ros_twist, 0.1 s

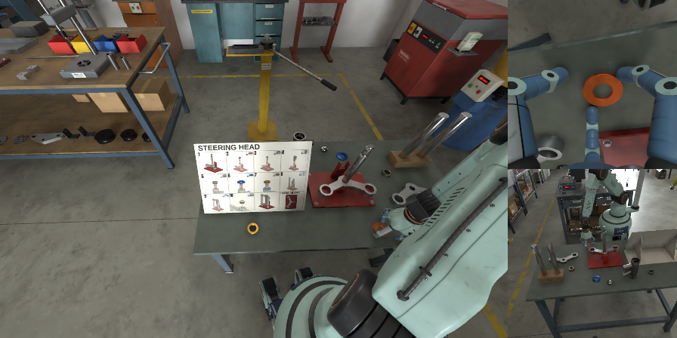R 140 -365 11, 0 0 -100, 78 62 0, 67, tips 0 -41 143, 36 21 143, -36 20 143. Base. Camera 44 194 734, 57 -14 -81, -24 -97 0

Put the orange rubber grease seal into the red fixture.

twist: {linear: {x: 0.000, y: 0.000, z: 0.000}, angular: {x: 0.00, y: 0.00, z: 0.00}}
gripper: {position: 0.057}
thumb: {thumb_x: 0.000, thumb_y: 0.020, thumb_z: -0.031}
index: {index_x: 0.000, index_y: 0.000, index_z: 0.000}
middle: {middle_x: 0.000, middle_y: 0.000, middle_z: 0.000}
cmd_vel: {linear: {x: 0.000, y: 0.000}, angular: {z: 0.00}}
